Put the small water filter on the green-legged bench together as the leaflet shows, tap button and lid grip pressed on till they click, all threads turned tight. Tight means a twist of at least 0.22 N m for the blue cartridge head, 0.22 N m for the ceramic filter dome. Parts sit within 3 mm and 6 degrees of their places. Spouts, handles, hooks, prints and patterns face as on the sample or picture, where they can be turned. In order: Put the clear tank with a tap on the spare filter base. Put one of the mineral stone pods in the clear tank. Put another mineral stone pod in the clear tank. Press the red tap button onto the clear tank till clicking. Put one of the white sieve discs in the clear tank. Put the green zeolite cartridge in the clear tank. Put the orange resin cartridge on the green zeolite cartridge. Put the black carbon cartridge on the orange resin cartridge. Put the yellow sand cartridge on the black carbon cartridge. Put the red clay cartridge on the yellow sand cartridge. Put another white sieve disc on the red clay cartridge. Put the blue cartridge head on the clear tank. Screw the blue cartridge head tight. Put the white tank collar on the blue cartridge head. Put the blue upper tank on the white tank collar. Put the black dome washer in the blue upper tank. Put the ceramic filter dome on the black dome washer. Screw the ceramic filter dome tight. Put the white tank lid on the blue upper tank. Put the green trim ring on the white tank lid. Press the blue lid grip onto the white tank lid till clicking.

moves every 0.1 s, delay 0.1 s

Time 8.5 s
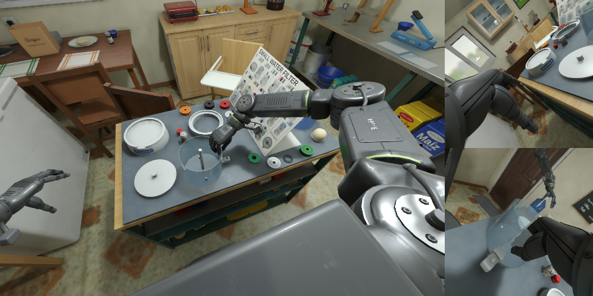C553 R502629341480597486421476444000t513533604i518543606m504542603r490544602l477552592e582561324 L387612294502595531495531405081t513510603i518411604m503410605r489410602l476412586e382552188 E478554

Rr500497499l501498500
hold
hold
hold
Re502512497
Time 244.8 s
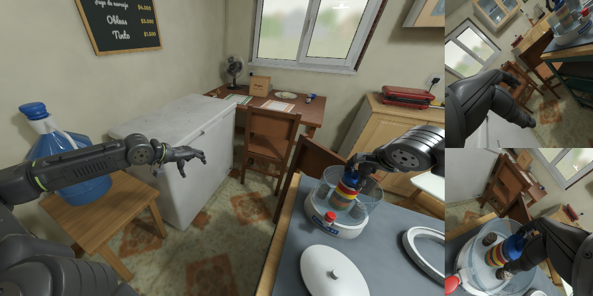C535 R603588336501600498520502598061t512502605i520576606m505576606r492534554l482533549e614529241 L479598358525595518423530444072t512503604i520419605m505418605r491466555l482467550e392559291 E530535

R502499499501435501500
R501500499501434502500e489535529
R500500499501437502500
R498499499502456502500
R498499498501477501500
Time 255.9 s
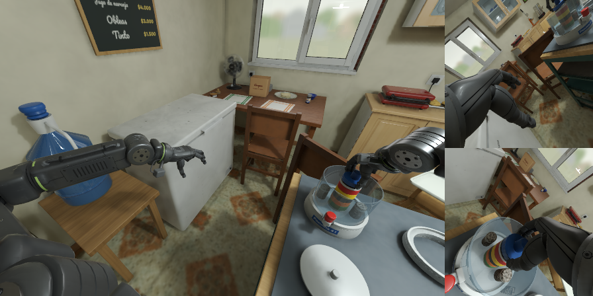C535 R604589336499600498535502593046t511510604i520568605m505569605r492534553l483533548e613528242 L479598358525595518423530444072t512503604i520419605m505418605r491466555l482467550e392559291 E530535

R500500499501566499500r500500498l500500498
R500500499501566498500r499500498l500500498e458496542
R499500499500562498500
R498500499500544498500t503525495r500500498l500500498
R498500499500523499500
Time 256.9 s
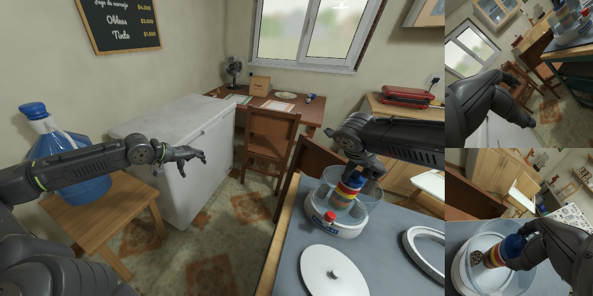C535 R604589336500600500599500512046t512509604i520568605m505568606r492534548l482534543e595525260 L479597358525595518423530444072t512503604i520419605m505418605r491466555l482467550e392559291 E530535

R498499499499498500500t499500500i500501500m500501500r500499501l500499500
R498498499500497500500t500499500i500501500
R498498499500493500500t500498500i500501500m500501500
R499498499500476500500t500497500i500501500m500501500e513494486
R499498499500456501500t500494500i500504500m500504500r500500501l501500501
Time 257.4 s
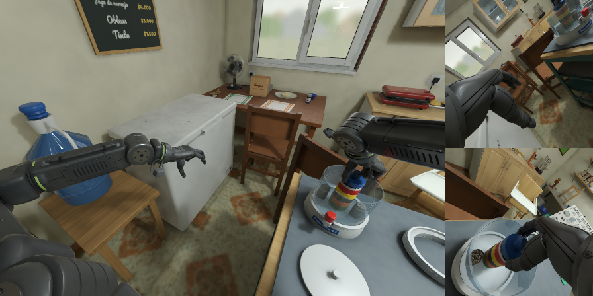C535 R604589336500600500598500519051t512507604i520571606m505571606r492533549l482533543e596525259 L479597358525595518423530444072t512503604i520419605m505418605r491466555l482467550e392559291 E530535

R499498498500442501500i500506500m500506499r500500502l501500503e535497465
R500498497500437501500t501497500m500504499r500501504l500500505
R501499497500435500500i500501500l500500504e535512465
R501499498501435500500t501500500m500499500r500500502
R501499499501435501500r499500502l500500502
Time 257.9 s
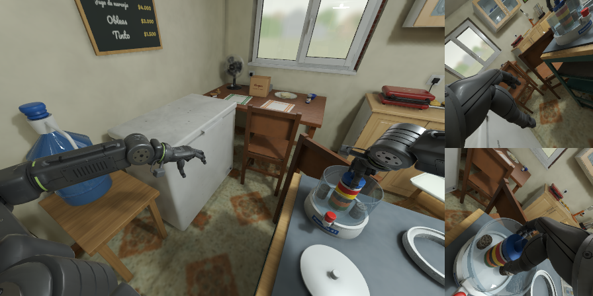C535 R603589336500600498549502587061t512502605i520577606m505576605r492534553l482533548e609525246 L479597358525595518423530444072t512503604i520419605m505418605r491466555l482467550e392559291 E530535

R501499500501435501500
R502499499501435501500r500500502
R503499499501434501500
R502500499501434502500r500500501
R500500499501437502500e476528540
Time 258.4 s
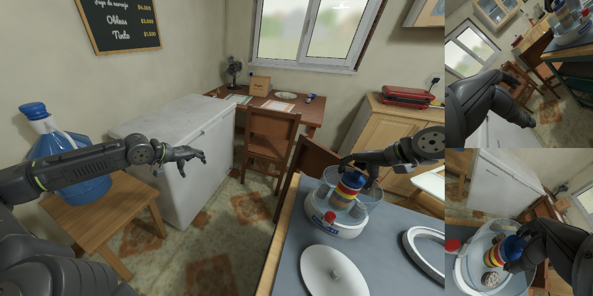C535 R604588336502600498454503589060t512502604i520576606m505575605r492534555l482533550e617541242 L479597358525595518423530444072t512503604i520419605m505418605r491466555l482467550e392559291 E530535

R498500498502456502500
hold
hold
R500499498500498500500
R501500498
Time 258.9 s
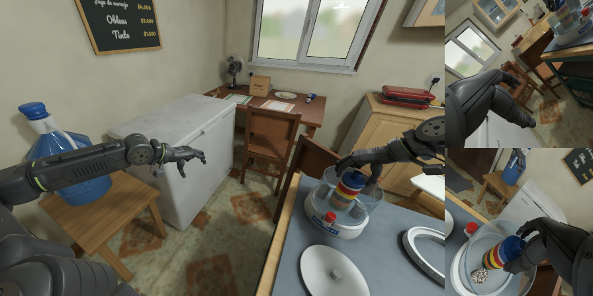C535 R603588336500600500418500557060t512502604i520576606m505575605r492534555l482533550e612548252 L479598358525595518423530444072t512503604i520419605m505418605r491466555l482467550e392559290 E530535

hold
hold
R501499499500501500500t500503500i500499500m500497500
R501499498500502499500t500505500i500496500m500495500
R501499498500503499500t500505500m500495500
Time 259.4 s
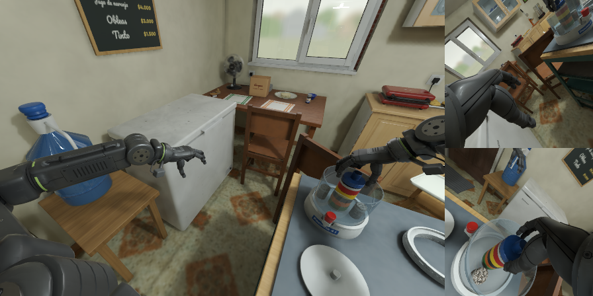C535 R604589336500600500418500557058t512504604i520575606m505574605r492534555l482533550e611548253 L479598358525595518423530444072t512503604i520419605m505418605r491466555l482467550e392559291 E530535

R501500498500506500500t500505500i500496500m500495500
R501500498500524500500t500499500i500496500m500495500
R501501499501544500500t500499500i500496500m500495500e520482469
R501501498501558500500i500496500m500500499
R500501497502564500500i500496500m500501500
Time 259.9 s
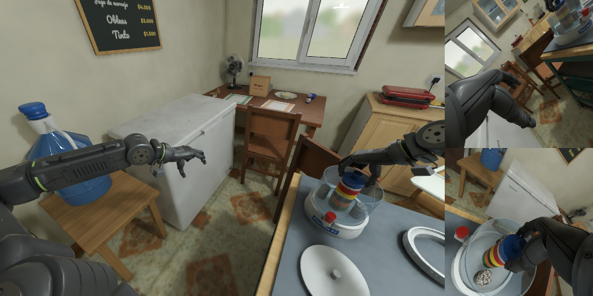C535 R604589336501600499442502582051t512505604i520569606m505569606r492534555l482533550e615546247 L479598358525595518423530444072t512503604i520419605m505418605r491466555l482467550e392559290 E530535

R499500497502565501500i500498500
R499500498502565500500t501510500i499496500m500495500r500500499
R500500498501565500500t502519499i499491499m500490498r500500497l501500498
R501499499501566500500t502525496i499487498m499486497e476478522
R502499499502566500500
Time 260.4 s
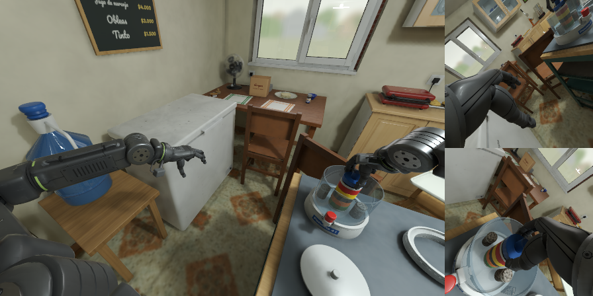C535 R604589336500600498535501593047t512509605i520568606m505569605r492534554l482533549e614528242 L479597358525595518423530444072t512503604i520419605m505418605r491466555l482467550e392559291 E530535

R502499499502566499500t501523496i498486498m500485497r500500498l501500498e465491537
R501499498501566499500r500500498
R500499498500562499500r500500498l500500498e457501542
R499499498500544499500r500500498l500500498
hold
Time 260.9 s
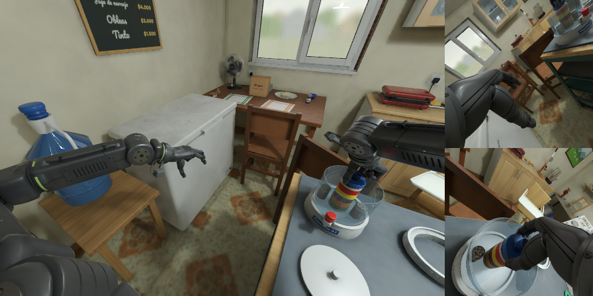C535 R604590336500600500597500524046t513509605i521567605m506568605r492534551l482533546e599525256 L479598358525595518423530444072t512503604i520419605m505418605r491466555l482467550e392559290 E530535

R499499497r500500498l500501498
hold
hold
R499499498t501519497i498490498m500489497r500501499
R499498498501498501500t500507499i499496499m500496499
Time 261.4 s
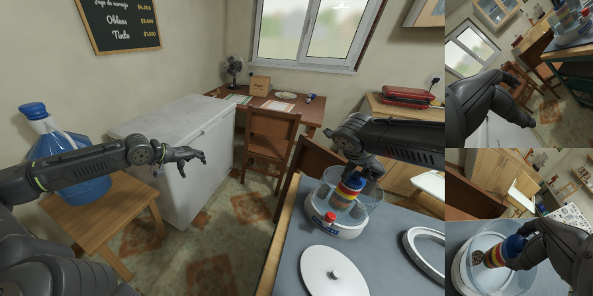C535 R604589336501600500599499512046t512509605i521567605m506568606r492534549l482534544e595525260 L479598358525595518423530444072t512503604i520419605m505418605r491466555l482467550e392559290 E530535

R499498497501497501500t500499500i500501500m500501500r500500501
R499497497500493501500t500499500i500501500m500501500r500499501
R499497498500475500500t500498500i500501500m500501500
R500498498500456500500t499498500i500501500m500501500e527494472
R500498498500441500500t500495500i500505500m500504500r500500501l500500501
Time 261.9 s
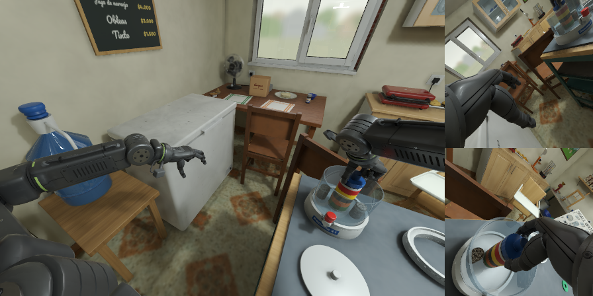C535 R604589336500600500596500529052t513507604i521570605m505572606r492533549l482534544e597524258 L479598358525595518423530444072t512503604i520419605m505418605r491466555l482467550e392559290 E530535

R500499497500436501500i499507500m500505500r500500502l500499503
R499499498501435501500t500497500i499505500m500505499r500501504e535513464
R500499499501435501500i499502500m500501500r500500504
R501498499501435500500i500499500l500500501
R502498499502435500500t500501500i500499500l500500501
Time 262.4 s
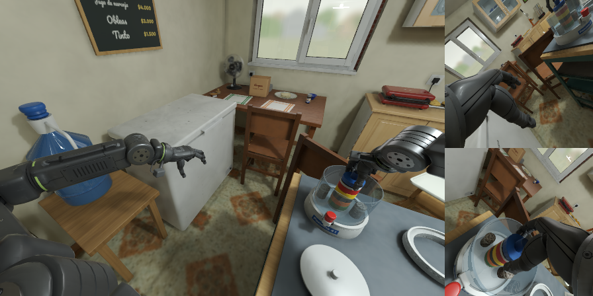C535 R603589336500600498530502595062t512502605i520576605m505577605r492534553l482533547e612527243 L479597358525595518423530444072t512503604i520419605m505418605r491466555l482467550e392559291 E530535

R502499499502435501500m500499500r500500502l500500501
R502499499501434502500l500500501
R501500499501434502500l500500501
R500500499501437502500l501500502e476527540
R498500498502456502500
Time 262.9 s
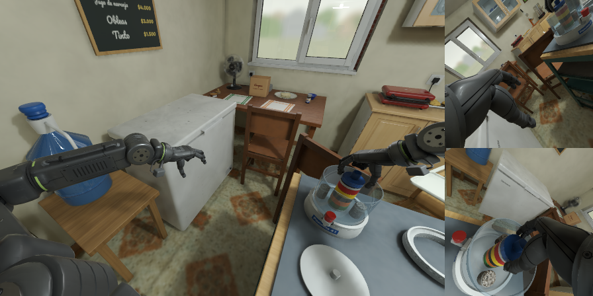C535 R604588336501600499437501578060t512503605i520576605m505576606r492533555l482533548e617544244 L479597358525595518423530444072t512503604i520419605m505418605r491466555l482467550e392559291 E530535

R498499498501477501500
Rl500500501
hold
hold
R501501499500501499500t500503500i500498500m500497500
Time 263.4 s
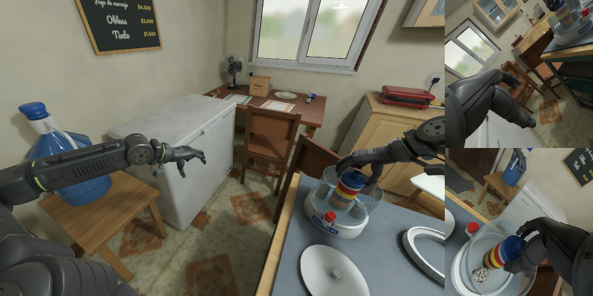C535 R604588336500600500417500556060t512503605i520576605m505576606r492533555l482533550e611548252 L479597358525595518423530444072t512503604i520419605m505418605r491466555l482467550e392559291 E530535

R501501499500502499500t500505500i500495500m500495500
R501501499t500505500m500495500
R501500499500506500500t500505500i500495500m500495500
R501500499500524500500t500499500i500495500m500495500
R501501499500545499500i500499500m500495500e520483468
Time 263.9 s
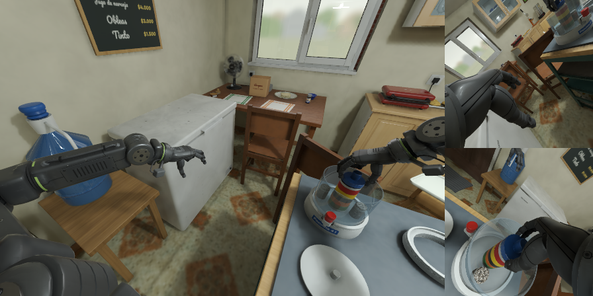C535 R604589336500600500421500561050t512507604i520571605m505570606r492533555l482533550e612548252 L479598358525595518423530444072t512503604i520419605m505418605r491466555l482467550e392559291 E530535

R500501498501559500500t500501500m500499500
R500500497502564500500t501511500i499496500m500495499r500500499l500500499
R499500497502565501500t501521497i499491499m499490497r500500497l500500498
R499501498502565501500t502525496i499488499m499487497e484453501
R499501498502565500500m499486497l501500498e478463513
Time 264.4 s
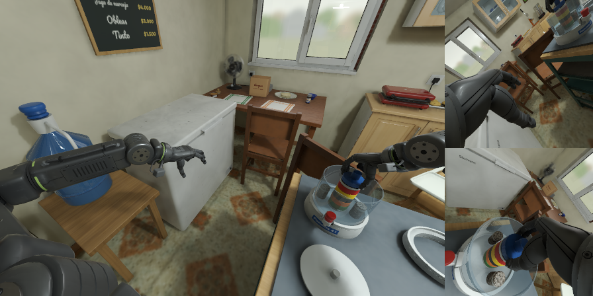C535 R604589336501600499497501600047t512510604i520569605m505569605r492533554l482533549e617536240 L479597358525595518423530444072t512503604i520419605m505418605r491466555l482467550e392559291 E530535

R500500498501565499500t503524495i499487498m500484496r500500498l501501498
R500500499501566499500t504523496r500500498
R500500499501566499500i499486498r500500498l500500498
R500500499501566499500r500500498l500500498e459496542
R500500498501562499500
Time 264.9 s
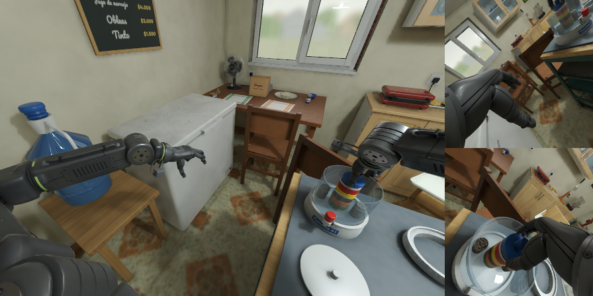C535 R604589336499600500582501558046t512510604i520568605m506569605r492533551l483533546e606525249 L479597358525595518423530444072t512503604i520419605m505418605r491466555l482467550e392559291 E530535

R499499498500544498500t502524495i499487498r500500498l500500498
hold
R499499498500508499500
Rr499501499l500501499
hold
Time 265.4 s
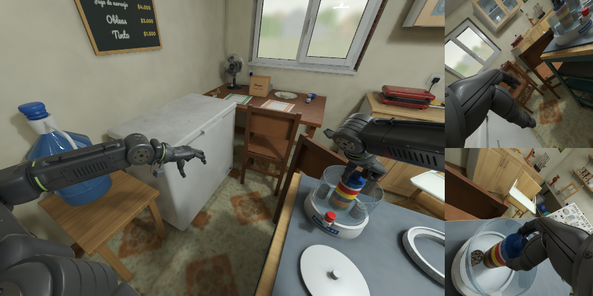C535 R604590336500600500599500513046t512510604i520568605m506569605r492533549l482533544e596525260 L479598358525595518423530444072t512503604i520419605m505418605r491466555l482467550e392559290 E530535

Rt502518498i499491499m499488498
R499499499500499500500t501506500i500497500m500496500r501500500l500499500
R499498499500498500500t500499500i500501500m500501500r501499501
R499498499500497500500t500499500i500501500
R498497499500494500500t500498500i500501500m500501500
R499497498500476500500t500497500i500501500m500501500
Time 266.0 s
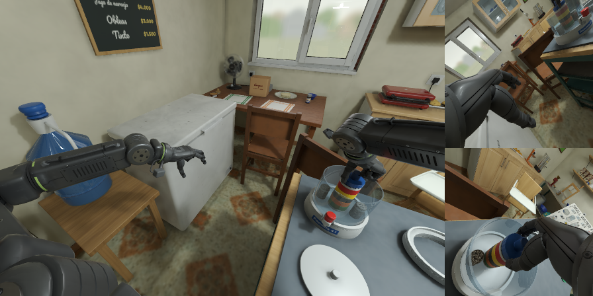C535 R604589336500600500599500514050t512508604i520571605m506571606r492533549l482533543e596525260 L479598358525595518423530444072t512503604i520419605m505418605r491466555l482467550e392559291 E530535

R500498498500456500500t500494500i500504500m500505500r500500501l500500501e526493473
R500498498500442500500i500505500m500506499r499500503l500500503
R500499497500436500500t501497500m500504499l501499503e536504463
R500498498500435500500i500501500m500500499r499501504l500500504
R501498499500435501500m500498500r500501503l500500503
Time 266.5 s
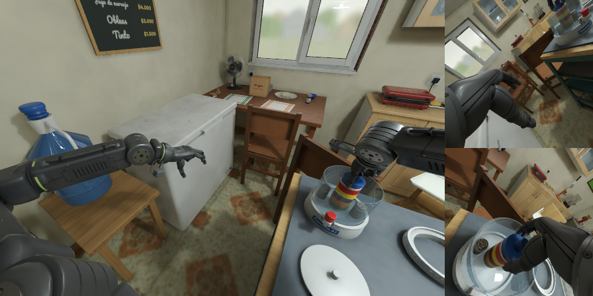C535 R604589336500600499572501569061t512503604i520576605m506577605r492533551l482533546e606524249 L479597358525595518423531444072t512503604i520419605m505418605r491466555l482467550e392559291 E530535

R501499499501435501500r500501503
R502499499501435501500r500500502
R502499499502435501500l501500501
R502499499501435501500e501540514
R502500499501435502500l500500501
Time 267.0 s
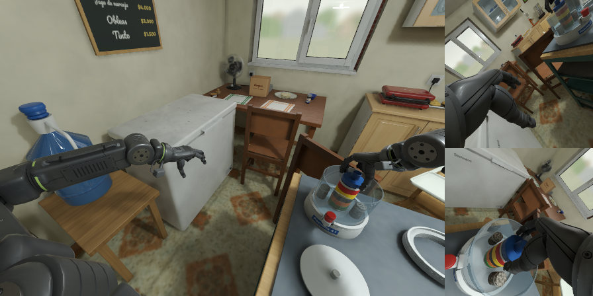C535 R603589336501600498482502598060t513503604i520576605m506575605r492534555l482533549e617538240 L479598358525595518423530444072t512503604i520419605m505418605r491466555l482467550e392559291 E530535

R500499499501437502500
R498499499502455502500
hold
hold
hold
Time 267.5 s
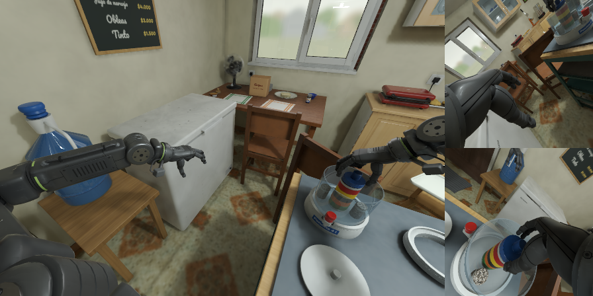C535 R603588336500600500418500558060t513503604i520576605m506575605r492534555l482533550e612548252 L479597358525595518423530444072t512503604i520419605m505418605r491466555l482467550e392559290 E530535

R501500497
Rt500503500i500497500m500497500
Rt500506500i500495500m500495500
R501500498500502499500m500495500
R502500498500503499500t500505500i500495500m500495500
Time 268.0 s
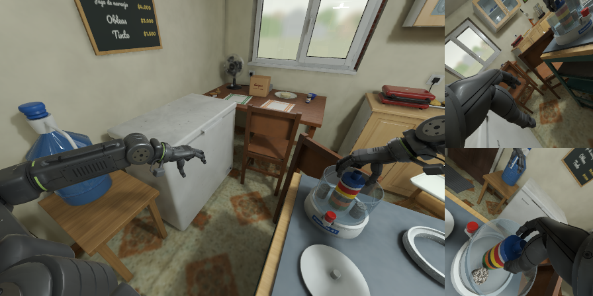C535 R603588336500600500418500557055t513505604i520573605m506573605r492534555l482533550e611548252 L479597358525595518423530444072t512503604i520419605m505418605r491466555l482467550e392559291 E530535

R502501498500507500500t500499500i500495500m500495500
R501501499500524500500t500499500i500495500m499500500e513493482
R501501498500544500500t500504500i500499500m499498500
R502501497500558500500t501515499i499495500m500494499r500500499l501500499e518472466
R500501497501563500500t502524497i499490499m500489498r500500497l501500498
